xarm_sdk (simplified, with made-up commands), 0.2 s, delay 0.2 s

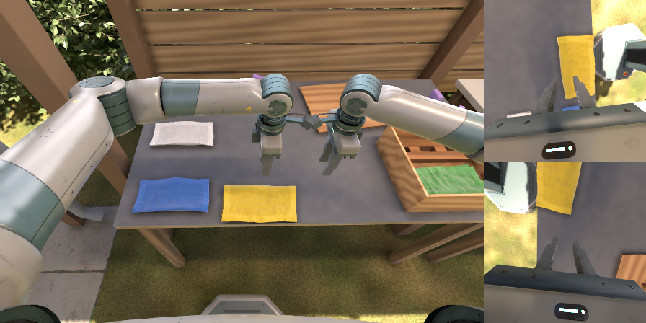R 538 -250 163, 0 0 -100, 100 0 0, 39. L 538 -68 163, 0 0 -100, -100 0 0, 40. Base. Head 0 54. Camera 130 2 755, 58 0 -81, 0 -100 0
right.set_servo_cartesian([538.4, -249.9, 163.4, -180.0, 0.2, 90.1])
right.set_gripper_position(257)
left.set_servo_cartesian([537.5, -68.2, 163.5, -179.9, -0.2, -90.0])
left.set_gripper_position(265)
base.move(0.0, 0.0, 0.0)
head.move(0.0, 54.3)

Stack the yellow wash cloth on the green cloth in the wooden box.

right.set_servo_cartesian([538.2, -250.7, 163.3, -180.0, 0.0, 90.1])
left.set_servo_cartesian([537.3, -69.0, 163.5, -179.9, 0.0, -90.0])
base.move(0.3, 20.6, 0.0)
head.move(-0.1, 54.4)
